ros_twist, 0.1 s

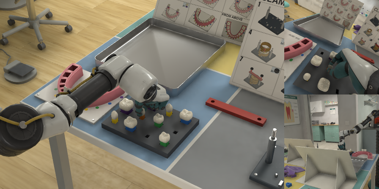R 501 -549 47, 6 27 -96, 98 -21 0, 2, tips 15 34 124, 16 58 125, 6 44 71, -10 40 63, -21 39 57. Base. Camera -440 -964 884, 73 32 -60, 39 -92 -2

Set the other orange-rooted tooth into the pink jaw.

twist: {linear: {x: 0.000, y: 0.006, z: 0.132}, angular: {x: 0.01, y: 0.01, z: -0.09}}
gripper: {position: 0.000}
thumb: {thumb_x: 0.000, thumb_y: 0.000, thumb_z: 0.000}
index: {index_x: 0.000, index_y: 0.000, index_z: 0.000}
middle: {middle_x: 0.000, middle_y: 0.000, middle_z: 0.000}
ring: {ring_x: 0.000, ring_y: 0.000, ring_z: 0.000}
little: {little_x: 0.005, little_y: 0.001, little_z: -0.012}
cmd_vel: {linear: {x: 0.000, y: 0.000}, angular: {z: 0.00}}
